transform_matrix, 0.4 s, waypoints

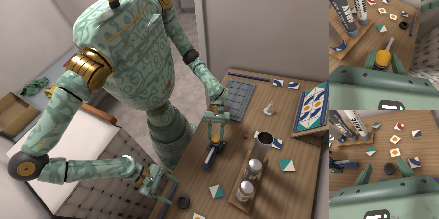R 339 -407 144, 75 6 -66, 8 -100 1, 71. L 413 -115 117, 17 -77 -62, -98 -21 0, 42. Base. Camera 546 -448 843, -48 43 -77, 85 46 -27
right matrix: 0.658 0.085 0.748 0.339 0.063 -0.996 0.057 -0.407 0.750 0.009 -0.661 0.144; gripper: 0.071
left matrix: 0.129 -0.978 0.165 0.413 -0.607 -0.209 -0.766 -0.115 0.784 -0.002 -0.621 0.117; gripper: 0.042
base: 0.000 0.000 0.000

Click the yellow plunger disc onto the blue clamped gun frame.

right matrix: 0.660 0.085 0.747 0.341 0.062 -0.996 0.058 -0.408 0.749 0.008 -0.662 0.143
left matrix: 0.131 -0.978 0.162 0.414 -0.622 -0.209 -0.755 -0.115 0.772 -0.002 -0.636 0.112; gripper: 0.031
